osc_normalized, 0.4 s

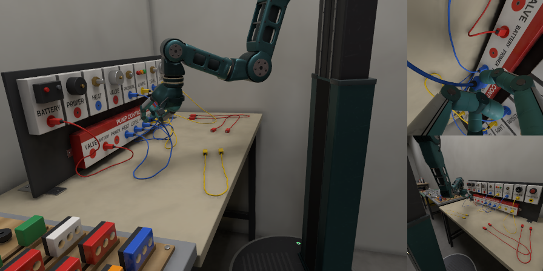R 503 59 149, 59 -38 -71, 59 -38 71, 23, tips 0 27 114, 14 8 151, -14 8 151. Base. Camera 312 963 372, 3 -95 -30, -100 -1 -5

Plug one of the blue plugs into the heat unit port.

[0.456, 0.025, 0.270, -0.003, -0.007, 0.369, 0.89, 0.000, 0.000, 0.000, 0.000, 0.000, 0.000, 0.000, 0.000, 0.000, 0.000, 0.000, 0.000]
